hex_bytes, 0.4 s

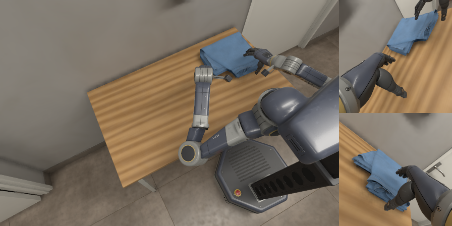R 386 902 744, -19 93 30, -46 -36 81, 96, tips 15 -12 123, 21 106 124, 4 107 125, -13 107 121, -28 104 102. L 121 856 602, 0 100 3, -17 3 -99, 96, tips 15 12 123, 21 -104 125, 4 -107 126, -13 -107 122, -28 -101 104. Base. Camera 1794, -6 89 45, 100 7 0

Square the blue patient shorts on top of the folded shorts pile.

7AB79B6588CE80E7BD00080080080080080080080080080080080080080080080084793274F83F7F6783000800800800800800800800800800800800800800800800800800800
